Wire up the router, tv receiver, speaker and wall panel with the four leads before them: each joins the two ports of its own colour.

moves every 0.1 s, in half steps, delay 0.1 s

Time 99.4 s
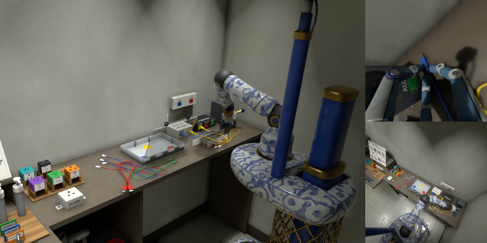C521 R586686738523567571480575436018t500482646i514509646m485509646e554591634

R502504508t500504500i497498500m504498500
R500506504t500505500i497497500
R501506502t500505500i496498500m505498500
R500506500t500505500i496499500m504498500
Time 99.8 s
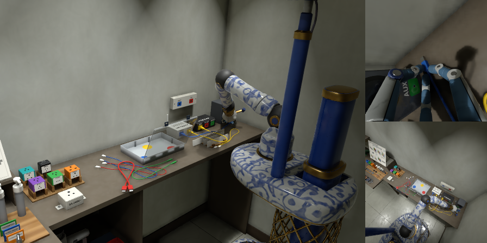C521 R586687740523567571480575436010t500487646i512505646m488506646e555592635

Rt500505500i496499500m504499500
Rt500505500i496499500m505499500
Rt500503500i495499500m505499500
Rt500500499i499502500m506499500
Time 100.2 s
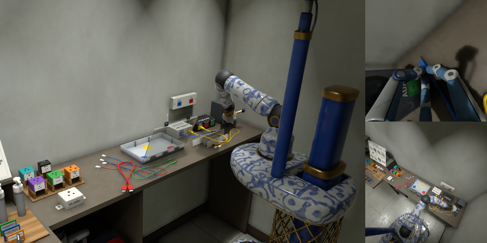C521 R586687740523566571480575436003t500491647i509503647m491503647e554592635

R501500502m506498499
R501496502t500500499m507498499
R501492502m507498499
R500486500t500504498i493498497m506497496
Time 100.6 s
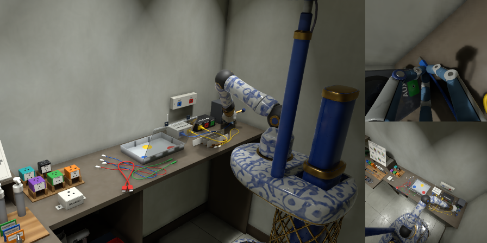C521 R586687740523567571480575436003t500490647i511504647m493503648e555592635

R500482500t500507497i488495494m510495493
R500478500t500508497m510495493
R500474500t500505498i491496496m509496495
R500474500t500503499i494498497m507497496
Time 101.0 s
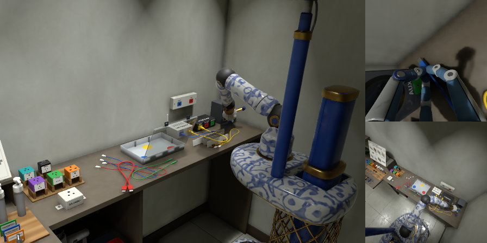C521 R586682740522566571480575436000t500492646i509504647m494503647e556587634

R500484500m506497497
R500494500i494498497
hold
Rm507497496
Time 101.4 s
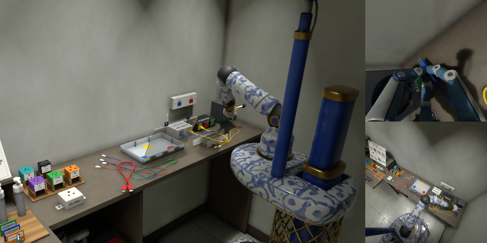C521 R586679740523567571480575436000t500492646i509504647m494503648e556586634

R500494496
R499468482499502498500
R496436465
R489418455500500500500
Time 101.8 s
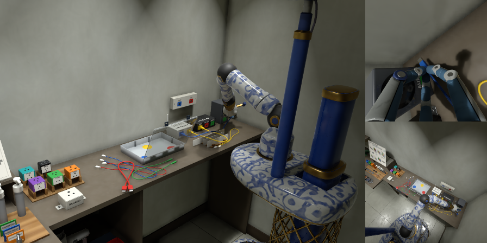C521 R586672736523566571480575436000t500492646i509504647m494503648e556579629

R483412456500498500500
R475410459502492499500t500504498i493497496m508496495
R469410460504484500500i492496496m509495495
R461412463507480500500t500505497i491496495m510495494
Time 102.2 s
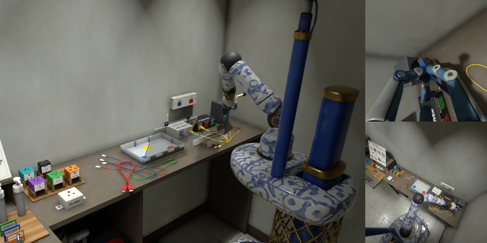C521 R580652727518565574485576437000t500492646i509504647m494503648e558563615

R458416465510476501500
R454424467514474501500t500505497i490496495e516454437
R453436468521472499500t500505498i491496496e501470439
R453446468523472500500e488486442
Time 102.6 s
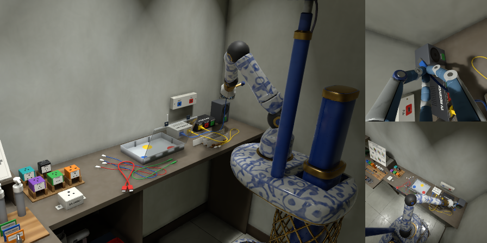C521 R569635719502556583497583444000t500492646i508504647m494503648e561553601

R452454466524474502500e483494448
R453464465524474502500
R452470463523470503500
R448478459520468502500
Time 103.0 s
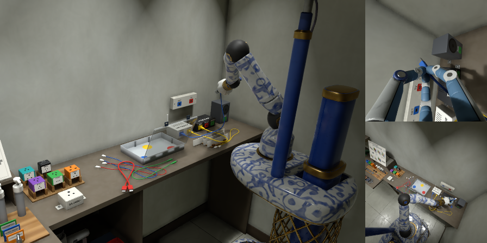C521 R558626711483541590506591459000t500492646i508504647m494503648e558551591

R447484455517468501500
R443492452512466500500
R442500453508464498500
R439510453504464495500
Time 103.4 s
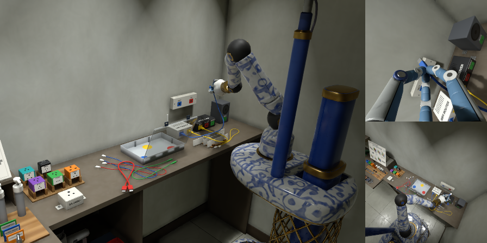C521 R545624701461533586515595471000t500492646i508504647m494503648e559550587

R434522451499464491500
R430536458495468484500
R429548468492474479500
R430562481488482477500
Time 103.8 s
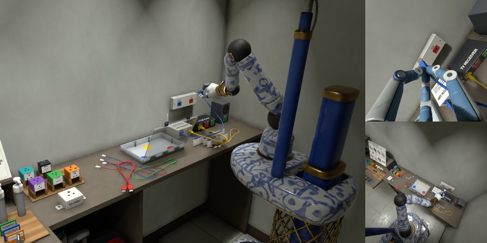C521 R531630692446538575529592474000t500492646i508504647m494503648e559550586

R434570495489490478500
R442568512492498486500
R452558524496504493500
R462538530498506497500
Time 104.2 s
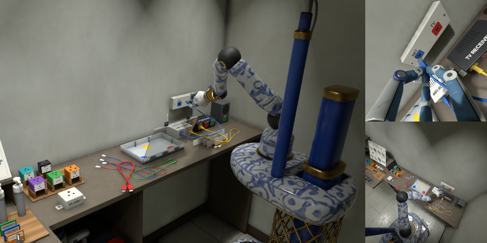C521 R516646693449550570543585470000t500492646i508504647m494503648e547561588

R470522527
R485508518
R497502507
Rt500504498i493497496m509496495
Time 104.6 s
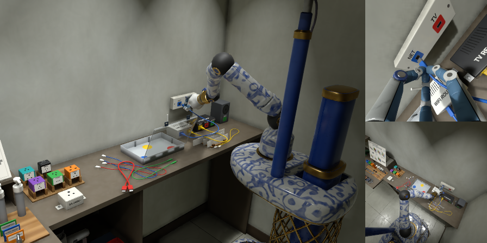C521 R512650697450551570543585469000t500492646i508504647m494503648e544565591

hold
hold
R496496505502506499500t500502499i495498497m507497496
R491492508502510499500
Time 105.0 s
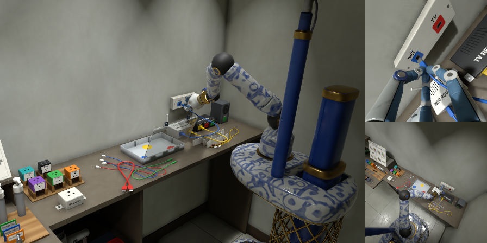C521 R512649698451551571542585468000t500492646i508504647m494503648e544565590

R487498505502508499500
R490504503
R492506502
R493506504i494497497
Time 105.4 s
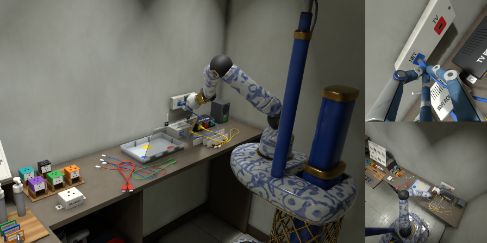C521 R510650699454550573542585468000t500492646i508504647m494503648e542567589

R495504503t500503498
R497502502497498499500
R500496507490488492500m508496496
R505486513487480487500i493497497
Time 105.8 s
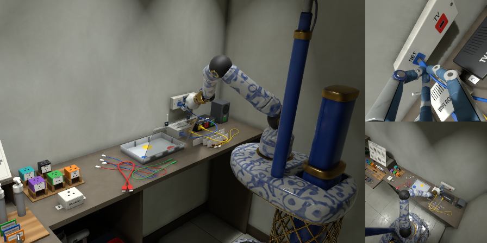C521 R509650700453554570545583466000t500492646i508504647m494503648e544565592

R507484512489484490500t500504498m509496495
Rt500505498i491496495m510495494
hold
hold
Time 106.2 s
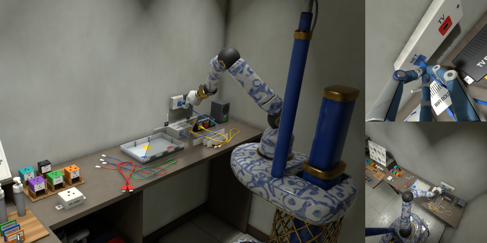C521 R509649701451559564551579466000t500493646i508504647m494503648e551560598

hold
hold
R500502500508500509500
R500502500517500518500
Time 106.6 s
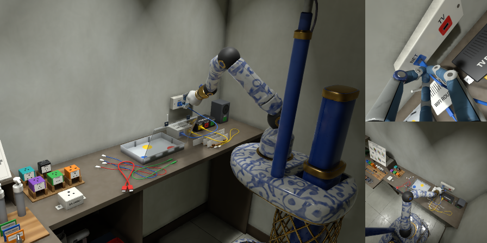C521 R510649701449556565549581468000t500493646i508504647m493503648e549561597

R498502501521500520500
R499500503520500518500i492496496
R496498509514500512500
R491498512
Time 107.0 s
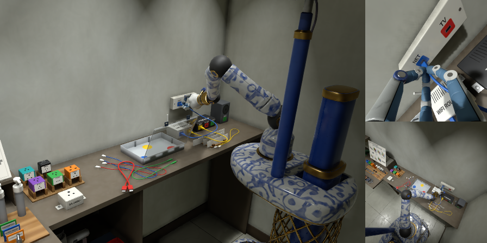C521 R509648701443541571539590479000t500493646i508504647m493504648e541570594

R487500513
R485500514
R484500516
R485500521
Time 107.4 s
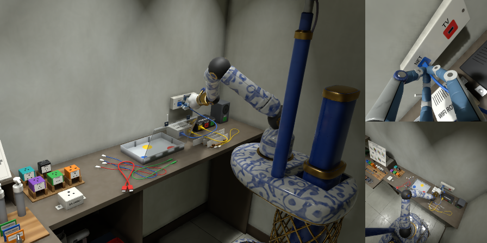C521 R508648702443541571538590479000t500494646i508504647m494505648e541571595

R486500520
R486498523
R484498524
R479498524
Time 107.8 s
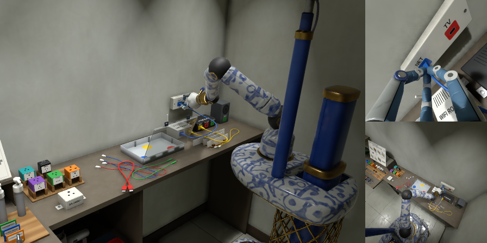C521 R507648703443541571539590479000t500495645i507505646m493508648e541570595

hold
R480502521
R483502522
hold
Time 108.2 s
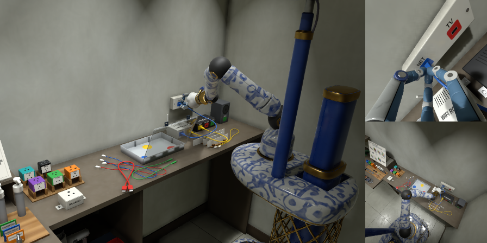C521 R507647702443541571539590479000t500494645i506505645m494509647e541570595

hold
R497506514e499506505
R506512499t500504498i495493498m514493493e498504501
R510512494t500501499i499496500m510497496
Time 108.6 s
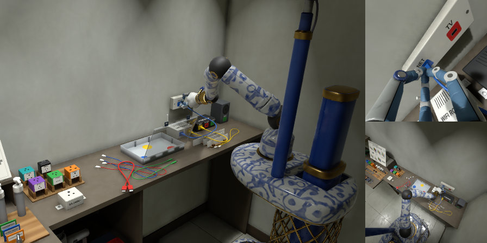C521 R507648703443540571538590480000t500492646i504504645m492501648e542570595

R513508495t500502499i499498500m509498496
R511504496t500500499i501500499m505501497
R509502495t500495500i506503500m498504498
R506500494t500492500i509505501m493506499
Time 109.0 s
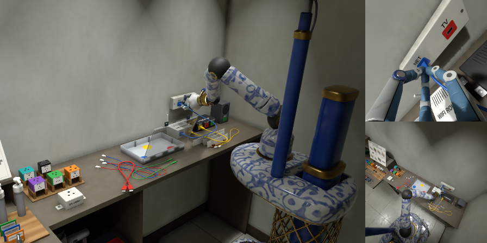C521 R509649702443540572538590480001t500490646i507504645m492502647e541570595

R506498494i509505502m492507500
R505496492i506504501m493506500
R507492491m497503500
R512486486m499501500
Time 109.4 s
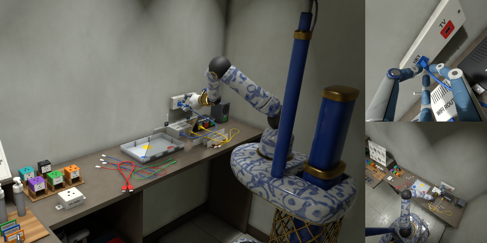C521 R511648700443540572538590480018t500483646i515509647m485509646e542569593

R516482484
R510486489
Rm500499500
R500500500
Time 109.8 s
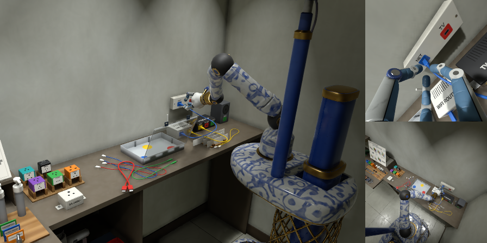C521 R513645698443540572538590480019t500483646i515509646m485509647e544566591

hold
R501494497497502499500
R499464482488504491500
R495432464478508483500
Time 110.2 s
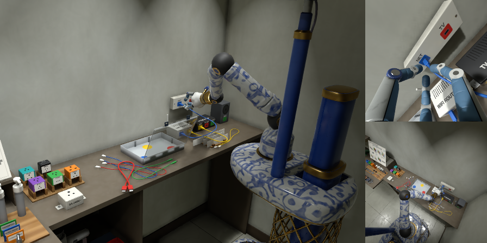C521 R512642696445544571540588475019t500483646i515509646m485508646e548561589

R484420446474510480500
R472424438473512481500
R462428432474514483500
R457428428476514487500e605454531
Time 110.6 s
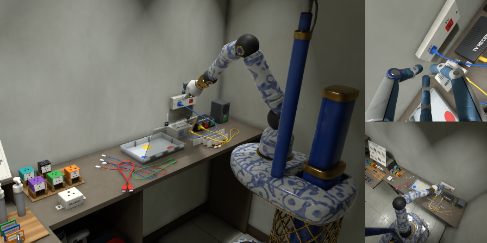C521 R507627683459564564548576455019t500483646i515509646m485508646e573541587

R453434421475514489500
R449448411473514490500
R453456409477514493500
R455462406478516494500
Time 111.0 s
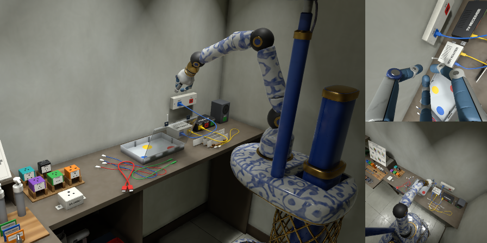C521 R497614664470577556546563438019t500483646i515509646m485508646e581538587

R460468405482518497500
R465474402486518499500
R473478397489520502500
R483482394492524502500
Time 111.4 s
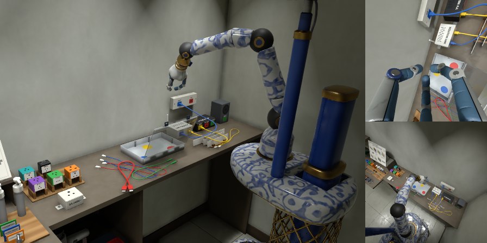C521 R490608643478583552537556426019t500483646i515509646m485508646e579538582

R492490393497524502500
R499496393500524504500
R507504391505526504500
R512512392508526502500
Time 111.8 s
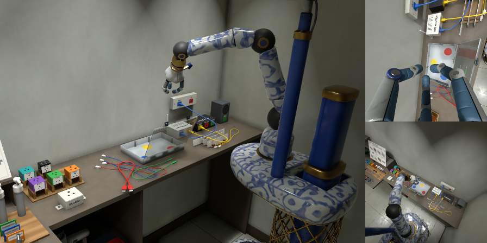C521 R490606619486582556520558421019t500483646i515509646m485508646e579538575

R516522397510526501500e483508456
R519532400512526500500
R523544402512524500500
R523556409512524500500
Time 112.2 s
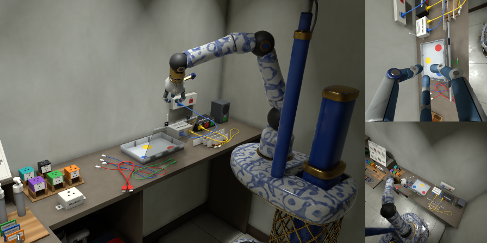C521 R495613597496576565504565424019t500483646i515509646m485508646e575540566

R521568422511520498500
R517580431508518498500
R515588447504514500500
R509596460503512501500
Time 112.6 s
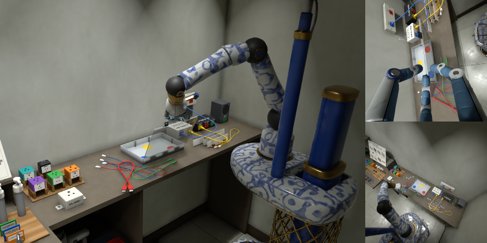C521 R499629582505571570494571429019t500483646i515509646m485508646e566547557

R502602473502512499500
R496604486499512498500
R489604502500512500500
R485602514500514500500e441566479
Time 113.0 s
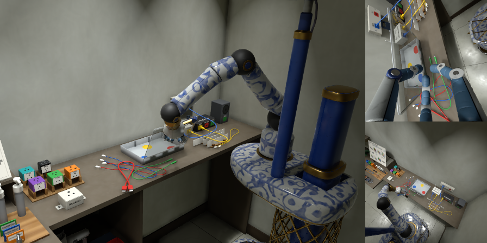C521 R499652578513569571488572432019t500483646i515509646m485508646e553559551

R479602524502518499500
R476596533502520499500
R475580536503520501500
R477560532503516501500
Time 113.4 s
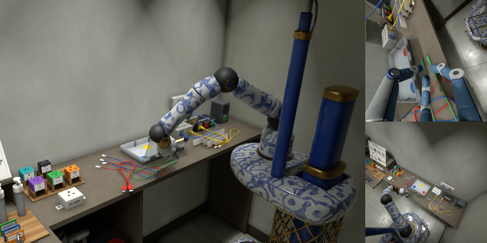C521 R494673585524568570478574436019t500483646i515509646m485508646e540576550

R486532520502508499500
R497508507500502500500
hold
hold
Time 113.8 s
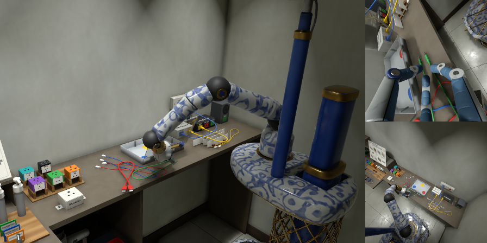C521 R493677587527567569476574438019t500483646i515509646m485508646e537581551

hold
hold
R506510517500498500500
R511520533500496500500
R512524532
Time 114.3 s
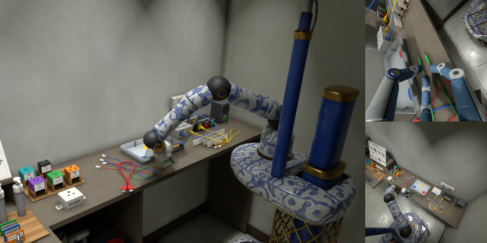C521 R493679590526567570477574437019t500483646i515509646m485508646e536581552

R509526523
R505524513
R502520508
R502518503
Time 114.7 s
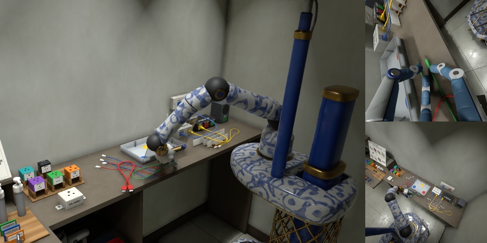C521 R495684594526567570477574437019t500483646i515509646m485508646e535583553

R500516500
R500510500
Ri500503501m500503501
Rm500505501
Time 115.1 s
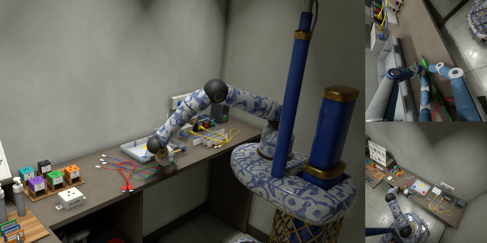C521 R495687594526567570477574437016t500483646i515505645m485505646e535585553

Ri500505502
Rt500502500i498504501m502503501
R502502503t500504500i496502501m504502501
Rt500504500i496501501m504501501
Rt500504500i496501501m504500501
Rt500504501i496500501m504500501
R501502502t500504500i496500500m505500500
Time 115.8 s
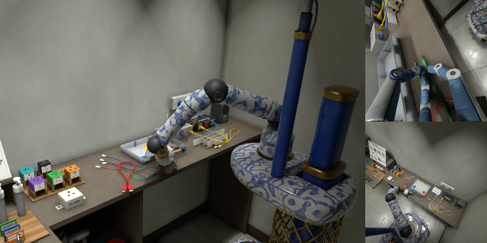C521 R495687595526567570477574437008t500488646i511504646m489504646e535585553

Rt500505500i495500500m505499500
Rt500506500i495499500m505499500
Rm505499500
R500500500i495499500m506498500
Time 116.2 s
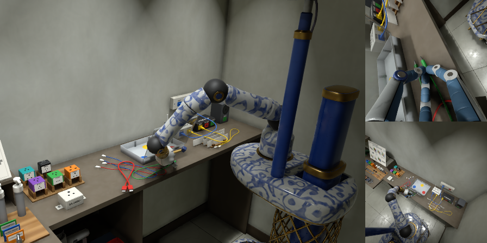C521 R495687595526567570477574437001t500492648i508503647m492503647e535585553

R500498500t500501498i493498499m507498499
R501494502t500501498m507497499
R501490502t500506497i495499497m506498497
R500482500t500509497i492497495m508497495
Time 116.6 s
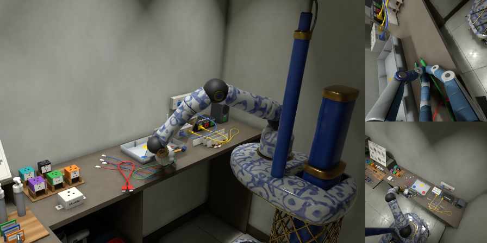C521 R495686595526567570477574437000t500491648i507502649m494502649e535584553

R500476500m508497495
R500474500
R500472500
R500482500
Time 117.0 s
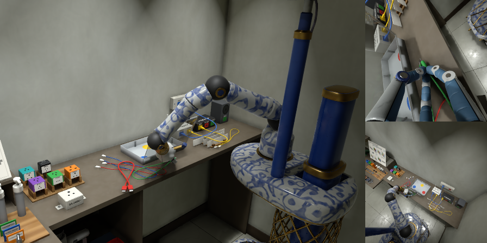C521 R495681595526567570477574437000t500493648i507504648m494504648e536581554

hold
hold
hold
hold
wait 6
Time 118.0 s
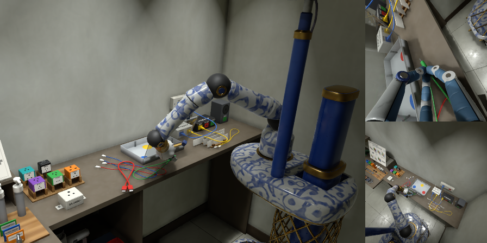C521 R495679595526567570477574437000t500494648i507504648m494504648e537579554

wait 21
R510470482502490499500
R521440464504482495500
R531424454503480493500
R534418452500482493500
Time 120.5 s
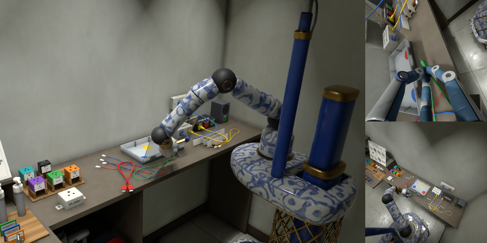C521 R499668588519565573486576436000t500494648i507504648m494504648e544570550

R533410457497488495500
R529404466492496495500
R526400477490504495500e552444518
R521400485491510493500
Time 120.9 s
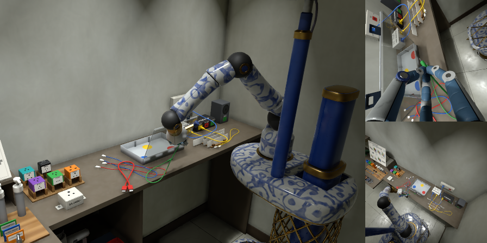C521 R505648581518568571492573432000t500494648i507504648m494504648e557555552

R519398489502516492500
R518400491513520487500
R515408493521522485500
R512418497527522484500
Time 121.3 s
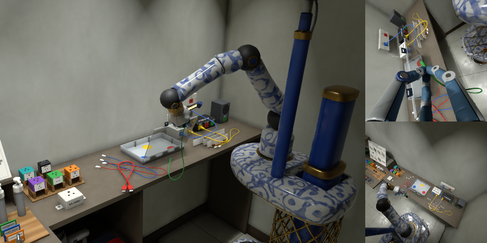C521 R510626578532562572489578438000t500494648i507504648m494504648e561552553

R512424500529522483500
R513430502528520481500
R512440504525518483500e484526473
R510450508520516483500e496534435
